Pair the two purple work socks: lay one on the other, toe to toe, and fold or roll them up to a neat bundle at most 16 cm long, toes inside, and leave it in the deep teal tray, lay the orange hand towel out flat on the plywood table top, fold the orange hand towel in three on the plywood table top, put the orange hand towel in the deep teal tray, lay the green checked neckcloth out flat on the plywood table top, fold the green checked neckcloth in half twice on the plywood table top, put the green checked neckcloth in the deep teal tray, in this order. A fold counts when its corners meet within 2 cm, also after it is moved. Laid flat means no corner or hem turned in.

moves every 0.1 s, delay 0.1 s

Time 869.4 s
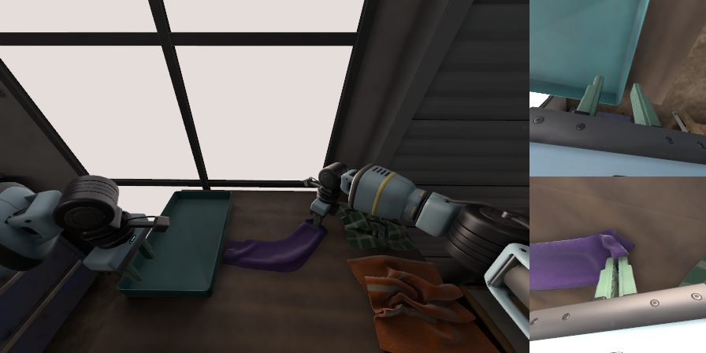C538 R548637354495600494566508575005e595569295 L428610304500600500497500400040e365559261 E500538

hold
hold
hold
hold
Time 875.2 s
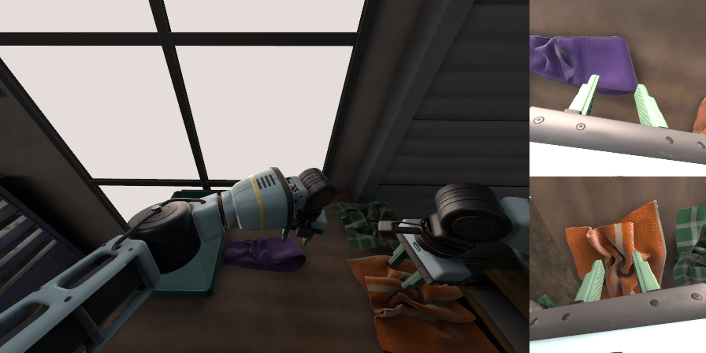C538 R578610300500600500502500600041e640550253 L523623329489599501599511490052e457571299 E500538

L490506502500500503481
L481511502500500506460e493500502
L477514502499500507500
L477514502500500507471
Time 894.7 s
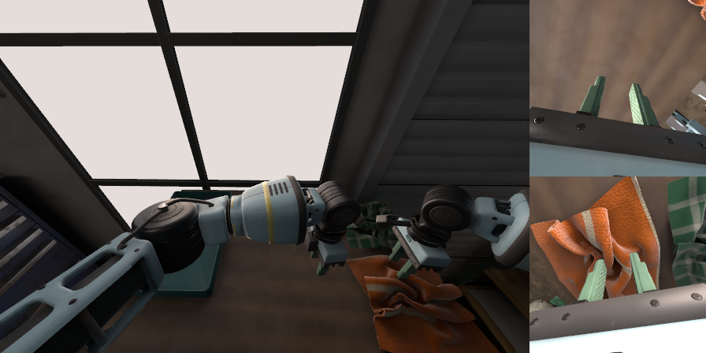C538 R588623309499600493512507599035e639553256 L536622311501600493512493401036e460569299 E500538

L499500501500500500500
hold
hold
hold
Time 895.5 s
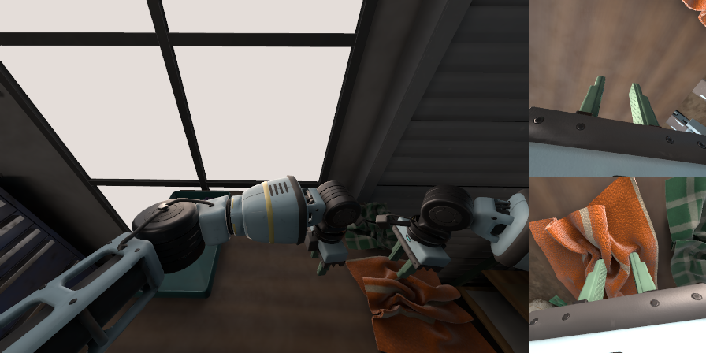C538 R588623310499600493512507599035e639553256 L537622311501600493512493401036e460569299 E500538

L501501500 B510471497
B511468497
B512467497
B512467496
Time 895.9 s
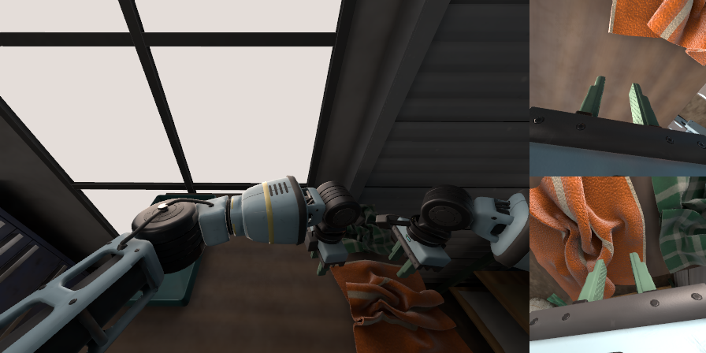C538 R588623310499600493512507599035e637553255 L536622311501600493512493401036e458569298 E500538

B510470496
B508475497
B507480498
B505486499
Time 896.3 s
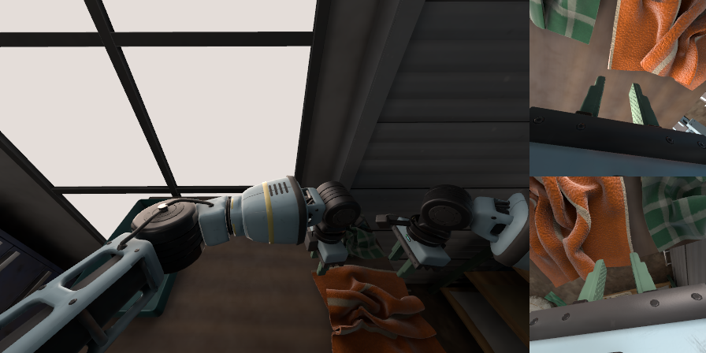C538 R588623310499600493512507599035e637553255 L536622311501600493512493401036e459569298 E500538

hold
hold
hold
R499499499
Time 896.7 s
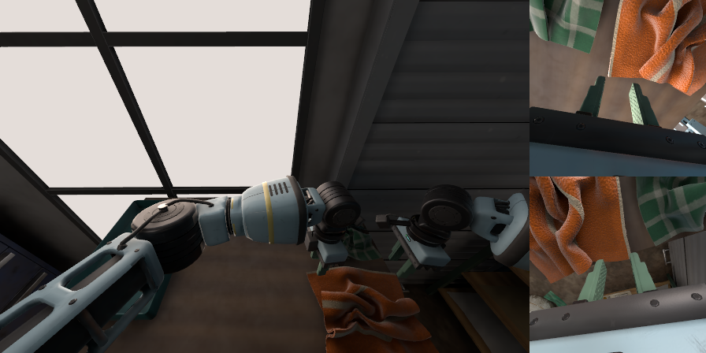C538 R588623310499600493512507599035e639553256 L536622311501600493512493401036e460569299 E500538

hold
hold
hold
hold
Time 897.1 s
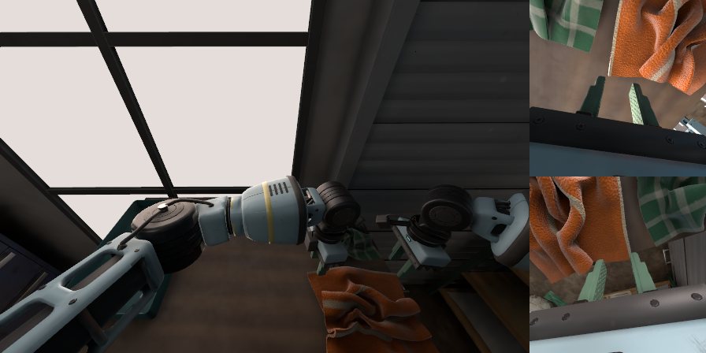C538 R588623309499600493512507599035e639553256 L536622311501600493512493401036e460569299 E500538

R502516501500499500500 L502516500500498500500
R505531502500498500500 L505531500500497500500
R506536502500498500500 L505536500500497500500
R505531502 L504531501501497500500
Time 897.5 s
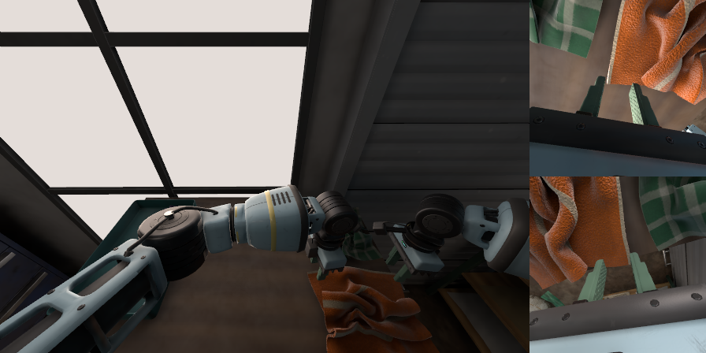C538 R589631310499600493510507599035e639555256 L537631311501600493515493401036e461573297 E500538

R503525501500499500500 L502525500
R501518500500499500490 L501518499500499499489
R500510498 L501510497
R499505494500500500482 L501505495500500500490
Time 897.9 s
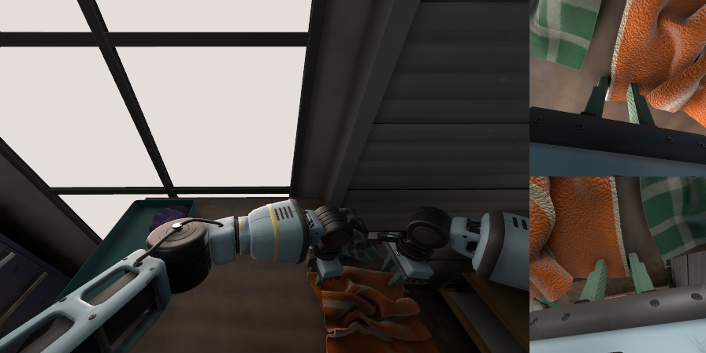C538 R590640311499600493509507599026e638559258 L538640311502600493518493402026e463578295 E500538

R500505493 L501505494500500501490
R500506494500500500492 L501505494500500501491
R500506492 L501506494500500500493
R500506493 L501506494500500500495
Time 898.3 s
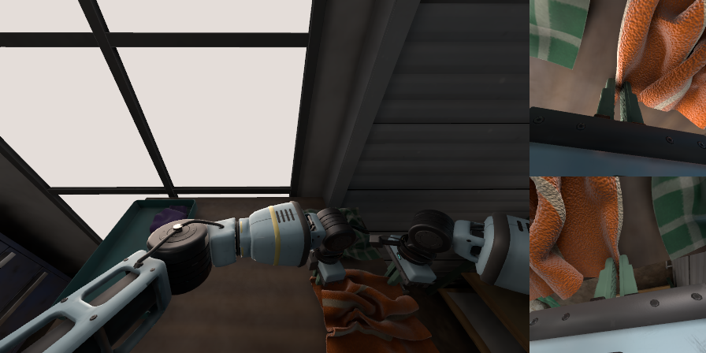C538 R590640308499600493509507599007e639559257 L539640308502600493518493402007e464579295 E500538

hold
L500506497
hold
hold
hold
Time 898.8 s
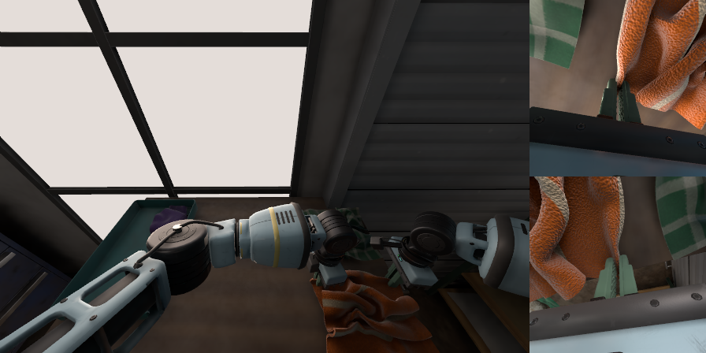C538 R590640307499600494509506599007e639559256 L539640307502600494518493402005e463579295 E500538

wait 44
R501503496 L500503498
R501490496 L500490498e499492503
R501476498 L500476498
R500478500 L500478500
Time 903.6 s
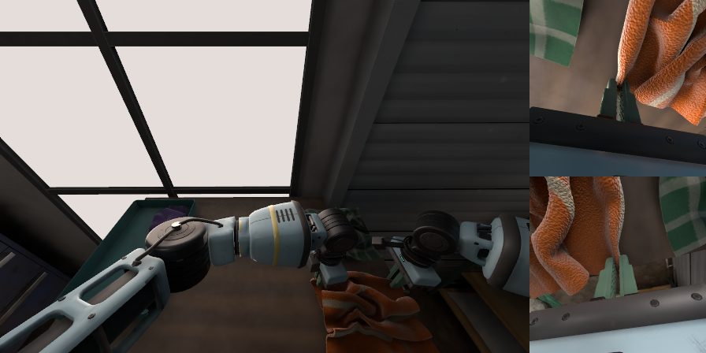C538 R590637306499600493509507599007e639559254 L539636307502600493518493402005e463578295 E500538

R499492499500500500500 L499492500
R500499500
L500500500
hold
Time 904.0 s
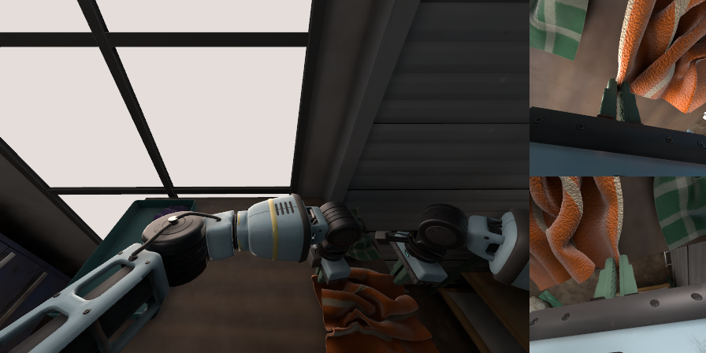C538 R590633306499600493509507599007e640557253 L539632307502600493518493402005e462575296 E500538

R499497500501500500500 L499497500501500500500
R493481501504499500500 L493481501504502501500
R487464502507498499500e503487496 L486464502507504501500
R483455502508498499500 L482455502509505501500
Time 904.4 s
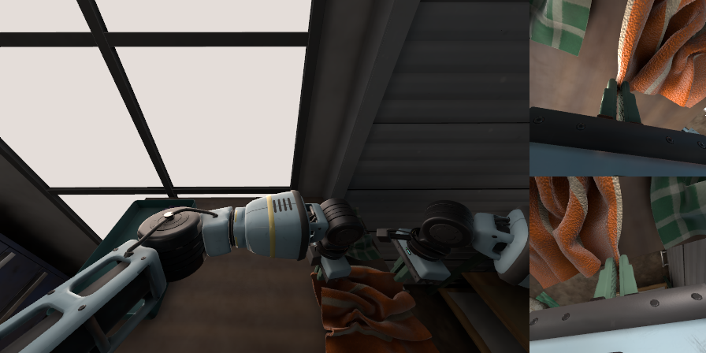C538 R588627307499600497508503600007e640556252 L537627307501600497516497401005e461573297 E500538

R483455502509498499500 L482454502509505501500
R483454502509498500500 L482454503509506501500
R483455502509498500500 L482455503508505501500e484470508
R481456503509498500500 L480455503509504501500e482467507
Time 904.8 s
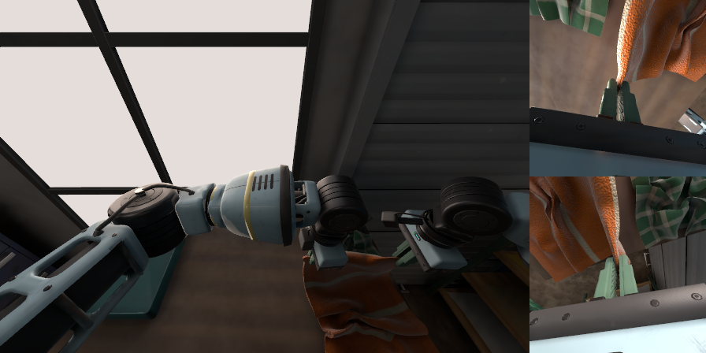C538 R581607308500599511505489599007e641550252 L529606308500599511508511401005e453563302 E500538

R479458503509498499500 L478457503509504501500e480460505
R476458504509498499500 L475458503509504501500e477457502
R473459504509498500500 L472459504510503501500e473454499
R469459505510499500500 L467459505510502501500e470458496
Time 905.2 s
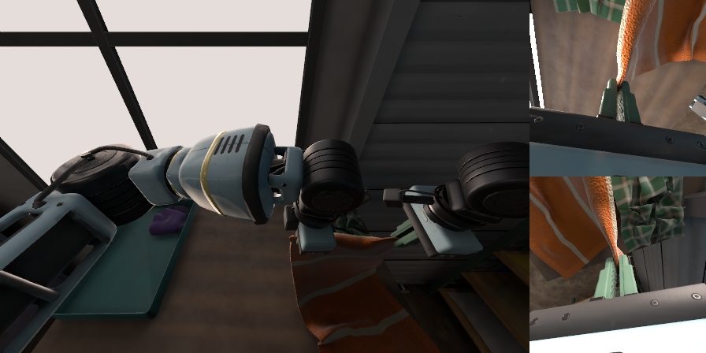C538 R571588309501597525502475597007e639545256 L519587309500597525502525403005e444546304 E500538

R464459506511499500500 L462458505511502501500e462460493
R459459507512499499500e475473532 L457458506512502500500e457460489
R456461507512500499500 L454461507512501501500e456469486
R455462507512500500500 L453461507511500500500e454475483
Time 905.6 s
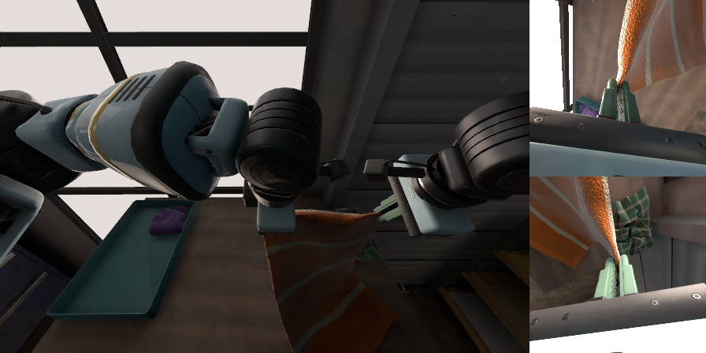C538 R555570311501591541501459591007e630535268 L502569312501591542499542409005e428528301 E500538

R454464507512499500500 L452463507511499500500e452482481
R455464508512500500500 L452464507512499500500e452478474
R454463508512500500500 L452463507512500501500e452478469
R454461507512500500500 L453461506512500500500e453487469
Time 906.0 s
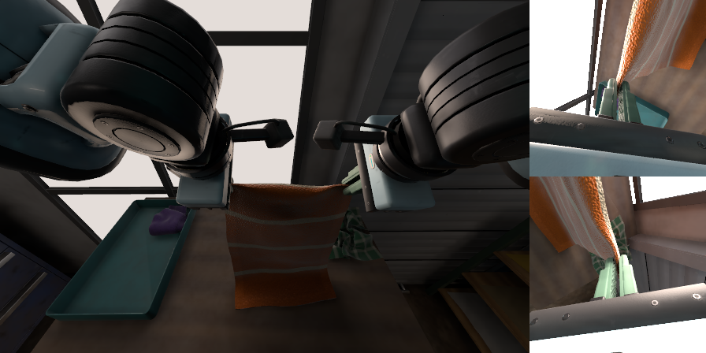C538 R535554314501582557501443582007e614522281 L481553314500582557499557418005e407518292 E500538

R458466506511500500500 L456467506511500500500e459497472
R474479505507500500500 L472479505508500500500
R492494502
L502499501
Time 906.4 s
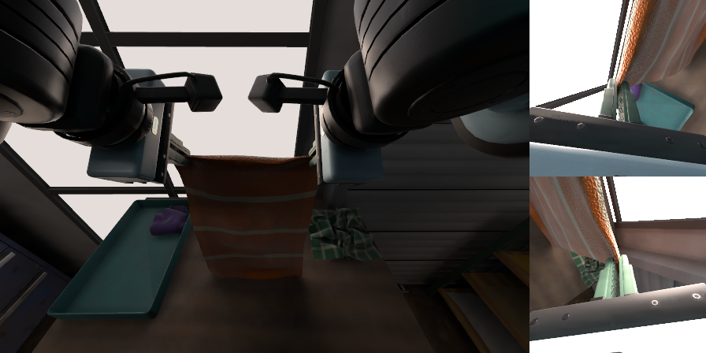C538 R521542316501574567500433574007e598511287 L466542317501574567499567426005e391515280 E500538

L503500500500499501500
hold
hold
L499500500
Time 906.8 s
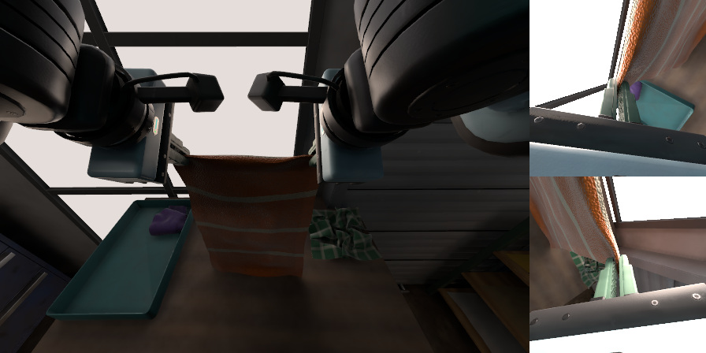C538 R521542317501574567501433574007e597511286 L467541316500574567499567426005e391515280 E500538

hold
hold
hold
hold
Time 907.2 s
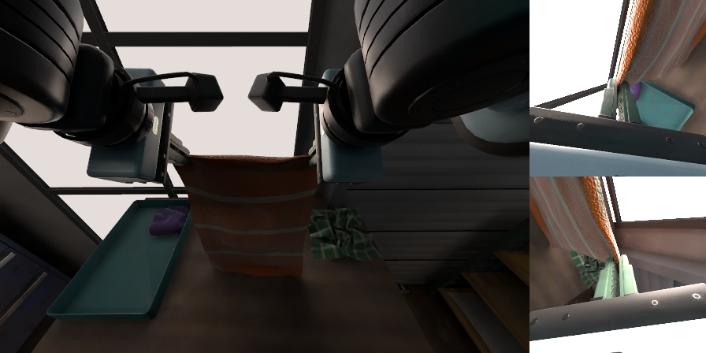C538 R521542317501574567501433574007e597511286 L466541316500574567499567426005e391515280 E500538

hold
hold
L500499500
R501494500501500500500e499504504 L500493499501500500500e501504505
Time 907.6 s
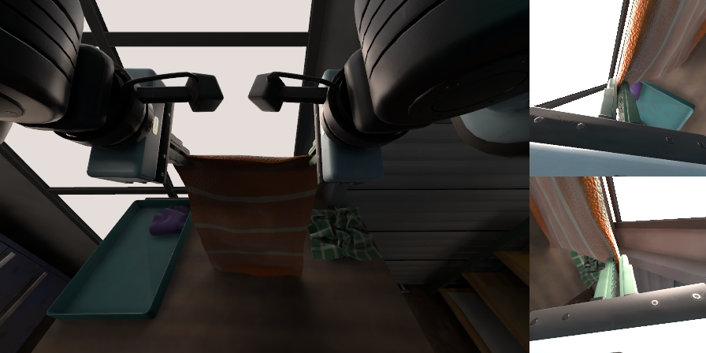C538 R521542317501574567501433574007e597511286 L466541316500574567499567426005e391515280 E500538

R501484499502500500500e497504507 L500483498e504505509
R500475498e495499506 L500476499501500500500e505500507
R500472498501500500500e494496504 L500472499501500500500e507497505
R500477499e496494501 L500477499e505494503
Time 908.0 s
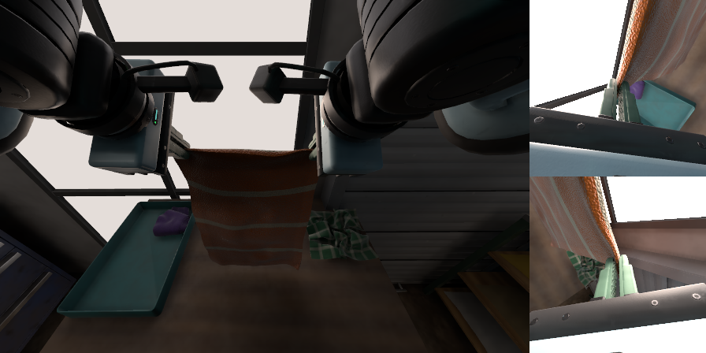C538 R521540319500573568501432573007e596518291 L466539319500573568499568427005e392521286 E500538

R500485500e498493499 L500485500501500500500e503494500
R500494500e499497499 L500493500e502497499
R500491501e498499499 L500491500500500500500e503498499
R500489502500500500500e498498496 L500490502e503497496
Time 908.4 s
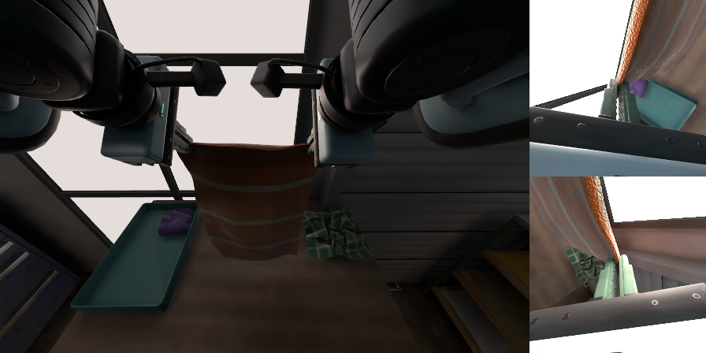C538 R521541323501573568501432573007e595522296 L466539323500573569499569427005e394526291 E500538

R501501504498500500500e499507498 L500501504498500500500e503506499
Re499509501 L500506503e502509502
R501505502
R500499500
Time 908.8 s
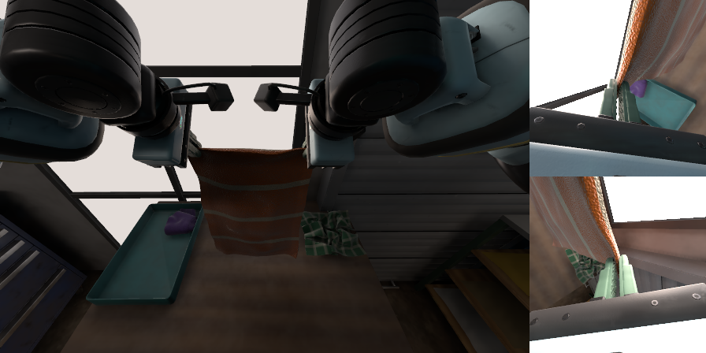C538 R521547330500575567501433575007e594530301 L467546330500575567499567425005e395534296 E500538

hold
hold
hold
hold
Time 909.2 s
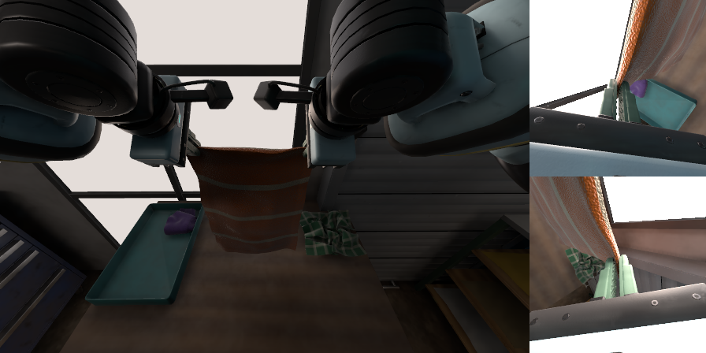C538 R521546330500574567501433574007e594530301 L467545330500574567499567426005e395534296 E500538

hold
hold
R500500525503500500500e506488493 L500500525503500500500e495490494
R500501551505500500500e508484491 L500502552505500500500e495487493
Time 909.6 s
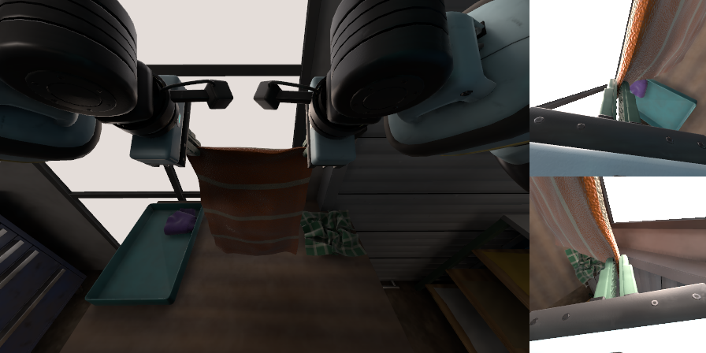C538 R520546331500574567501433574007e594530301 L467545331501574567499567426005e395534296 E500538

R501501563506500500500e502494497 L499502564506500500500e500496499
R501502564506500500500e496506504 L499503564507500500500e507507506
R501501562507500500500 L500502562507500500500e510510509
R500500562507500500500 L500500562508500500500e514513511
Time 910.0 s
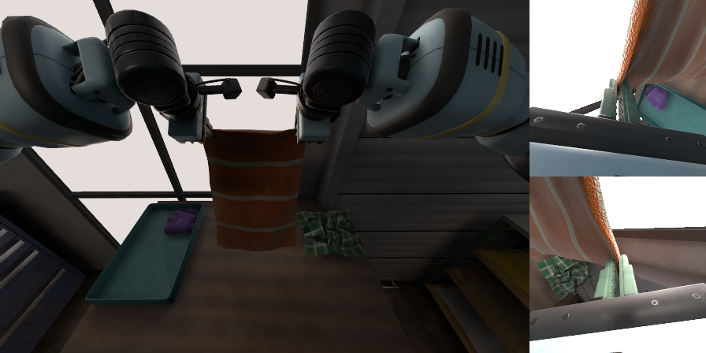C538 R521547357501568573501427568007e595528300 L466546357500568573500573432005e395532296 E500538

R500502562507500500500e484515510 L500502562508500500500
R501502561507500500500e482515510 L500503561507500500500
R501511550506500499500e486514508 L500511550506500500500
R501518534505500499500e492513505 L500519534505500500500
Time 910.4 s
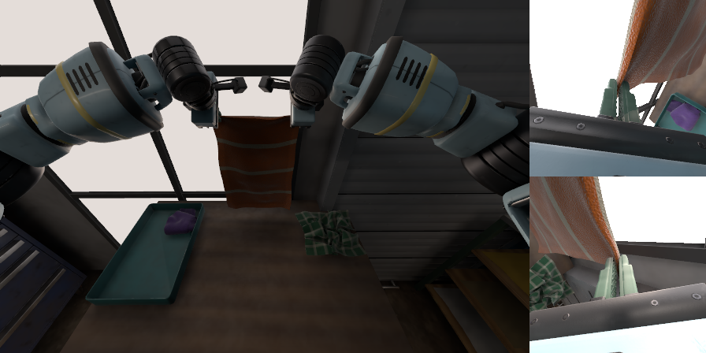C538 R521548383501562579501421562007e588533304 L466547383500561579500579439005e403537301 E500538

R500524506502499500500 L500524506502500500500
R500526482499500500500 L499525482499500500500
R500529470497500500500 L499528470497500500500
R500529468497500500500 L499529468496500500500
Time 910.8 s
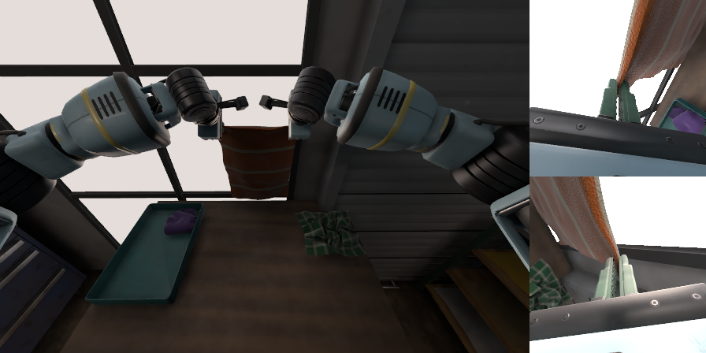C538 R521559383501561579500421561007e588538305 L466558383500560580500580440005e402542302 E500538

R500530467496500500500 L500530467496500500500
R500532465495500500500 L500532465495500500500
R500533463495500500500e510510497 L499532462495500500500
R500533462495501500500 L499532461495500500500
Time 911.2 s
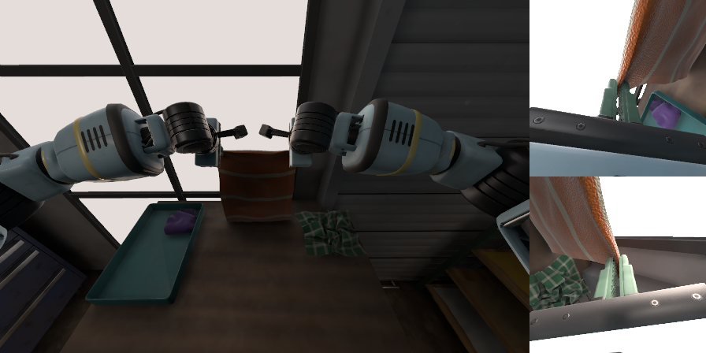C538 R521572368500565576500424565007e594544304 L466571368500565576499576435005e396548299 E500538

R500533462494501499500 L499533462494500500500e490510494
R500533462494500499500 L500533463494500500500
R500533462495500500500e505509498 L500533462494500500500
R500533462495500500500e504507498 L500533461495500500500
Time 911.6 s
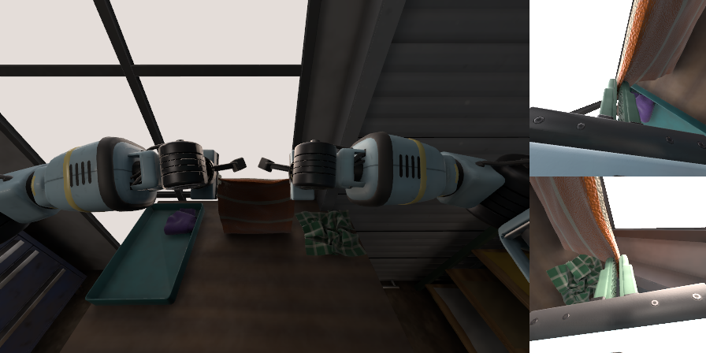C538 R521586351501571571500429571007e597549303 L466585352501571571500571429005e391553296 E500538

R500533462494500500500 L499533462495499500500e495509495
R500534463493500500500 L499533463494500501500e497509497
R500533464493500500500 L499533464493500501500e498513497
R500534465493500499500 L499535464492500500500e498517497
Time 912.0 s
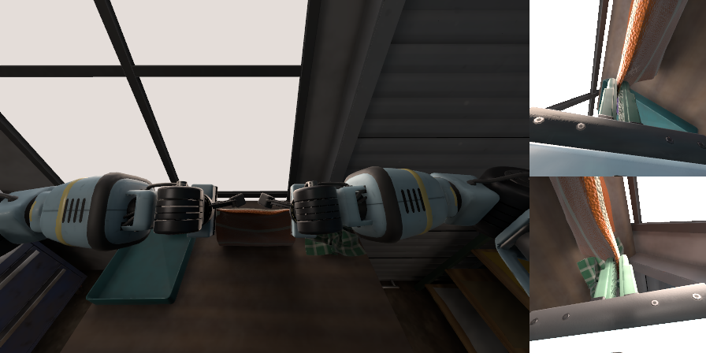C538 R520601336500576565500435576007e598554302 L466600336500576565499565424005e389558294 E500538

R500532467493500500500 L500532466493500500500e499516497
R500533467492501500500 L499533468492500500500
R501532468492501500500 L500531469492500500500
R500534468492500500500 L499534468491500500500
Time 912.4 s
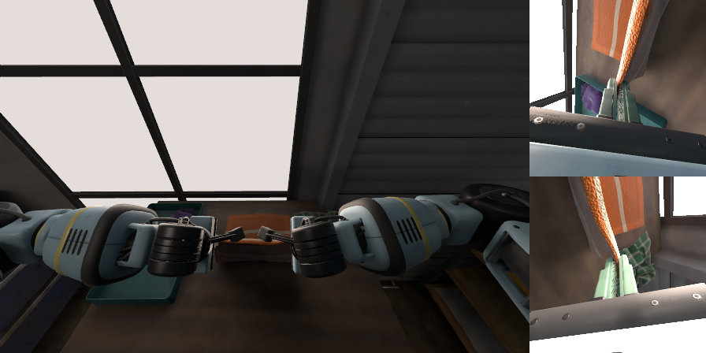C538 R520615321500583556501444583007e597563302 L466614321500583556500556417005e389566293 E500538

R500533470492500500500 L500533470492500500500
R500534470491500499500 L500533471491500500500
R500534470490500500500 L500534471490500501500
R500533471490500500500e498519495 L499533471491500500500e502516495
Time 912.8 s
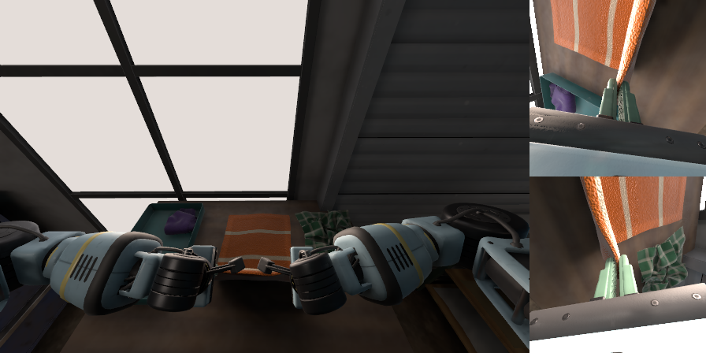C538 R520630308501589545500455589007e596573300 L466629308500589545499545411005e389575290 E500538

R500533471491500500500e498519494 L499534469491500500500
R500533471491500500500e498520493 L499533469491500500500
R500529474492500500500 L500529473492500500500e500522489
R501525478493500500500 L500525477492500500500e500520489
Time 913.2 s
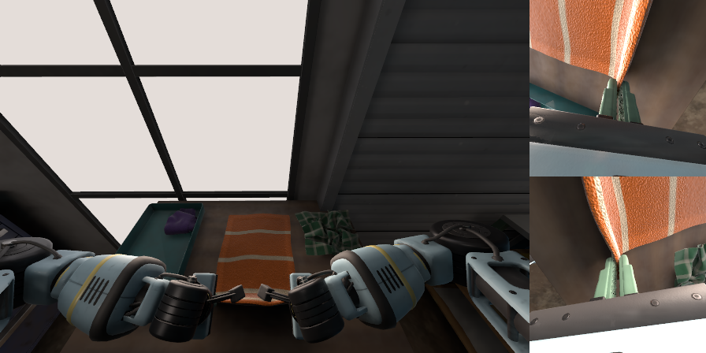C538 R520644295500595533501467595007e595582297 L466643295500594533499533406005e390582288 E500538

R500521481494500500500 L499520481494500500500
R500518484495500500500 L499518484495500500500
R500517485495500500500 L500517485495500500500
R501516486495500500507 L500516486495500500510
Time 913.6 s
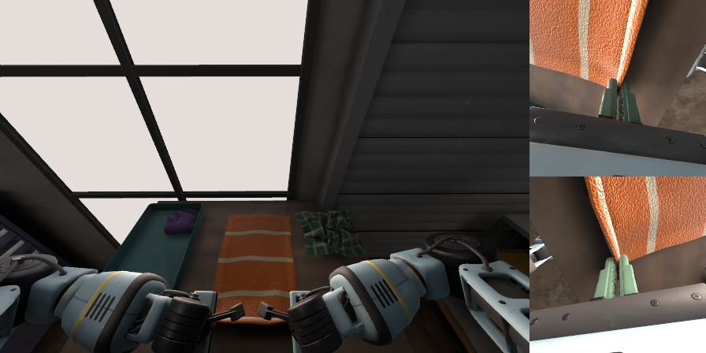C538 R520653287500597525500475597007e595588295 L466652287500597525500525403005e390589284 E500538

R501510491 L500509491496500500508
L500503497
L500500500500500500500
hold
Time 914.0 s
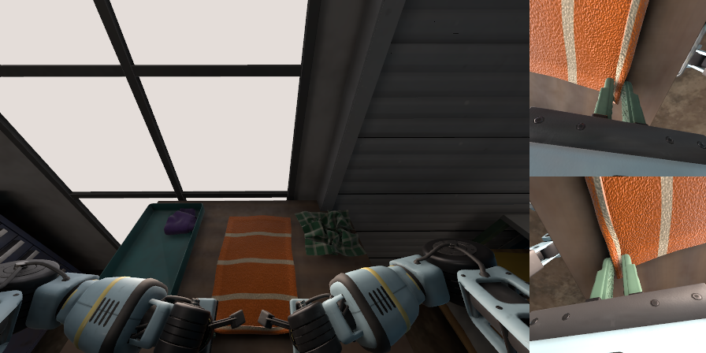C538 R521656284500598521500479598014e595591293 L466656284500598521500521402013e390591282 E500538

hold
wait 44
R500499499499500500511 L500499500500500500512
R500494496498500500500 L500494497498500500500
R501488493496500500522 L499488493496500500519
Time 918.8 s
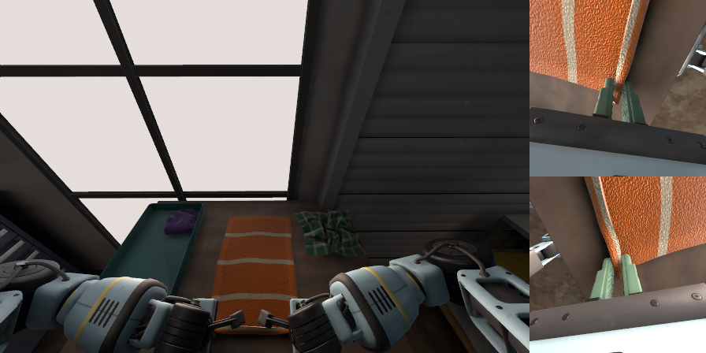C538 R521656284500598521500479598014e595591293 L466656284500598521500521402017e390591282 E500538

R502481492492500500500 L497481492492500500500
R503478493489500500500 L496478493489500501500
R502485496491500500500 L498485496492500501500
L500495498496500500500
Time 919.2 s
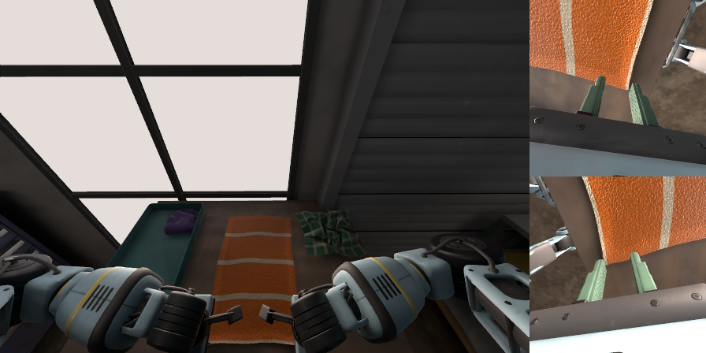C538 R521649281500599511500489599036e597587294 L465648281500599511499510401036e388587284 E500538

hold
hold
hold
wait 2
R499500499
